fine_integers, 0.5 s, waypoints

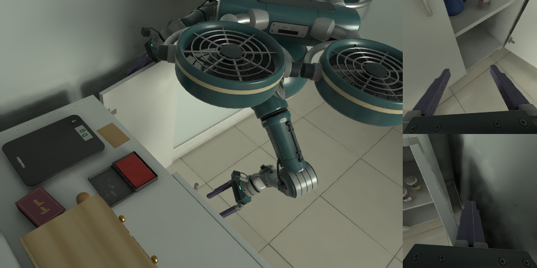R 429 -126 774, 66 27 -70, 38 -93 0, 0. L 84 247 528, 70 15 -70, 21 -98 0, 80. Camera 208 901 1556, -5 -69 -72, -99 -5 11
42929,-12591,77384,-27143,-5352,-11464,0,8356,24739,52783,-28040,-3028,-11814,7981

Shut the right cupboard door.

38604,-9664,77386,-26028,-7502,-11068,0,8358,24725,52785,-28052,-3051,-11817,7981
